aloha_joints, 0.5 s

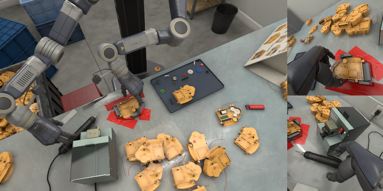R joints 49 68 -36 38 68 -93 -47, 562 -435 82, -23 20 -95, 85 51 -10, 60, tips 15 10 124, 23 84 125, 6 85 125, -10 40 66, -21 39 60. L joints -26 70 -71 56 27 -106 112, 492 -144 61, 4 -5 -100, -78 -63 0, 45, tips 15 -6 125, 15 -88 125, 6 -44 74, -10 -41 66, -21 -39 57. Torso joints 489. Base. Camera 883 -178 738, -50 11 -86, 28 96 -4
[-0.454, 1.221, -1.240, 0.983, 0.477, -1.850, 1.955, 0.47, 0.015, -0.006, 0.125, 0.015, -0.088, 0.125, 0.006, -0.044, 0.074, -0.010, -0.041, 0.066, -0.021, -0.039, 0.057, 0.847, 1.187, -0.626, 0.666, 1.183, -1.629, -0.827, 0.63, 0.015, 0.010, 0.124, 0.023, 0.084, 0.125, 0.006, 0.085, 0.125, -0.010, 0.040, 0.066, -0.021, 0.039, 0.060, 0.489, 0.000, 0.000, 0.000]

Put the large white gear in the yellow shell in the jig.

[-0.454, 1.220, -1.240, 0.983, 0.477, -1.850, 1.955, 0.74, 0.016, 0.011, 0.123, 0.016, -0.106, 0.124, 0.006, -0.044, 0.074, -0.010, -0.041, 0.065, -0.021, -0.039, 0.059, 0.847, 1.187, -0.626, 0.666, 1.183, -1.629, -0.827, 0.63, 0.015, 0.010, 0.124, 0.024, 0.085, 0.125, 0.006, 0.085, 0.125, -0.010, 0.040, 0.066, -0.021, 0.040, 0.059, 0.489, 0.000, 0.000, 0.000]
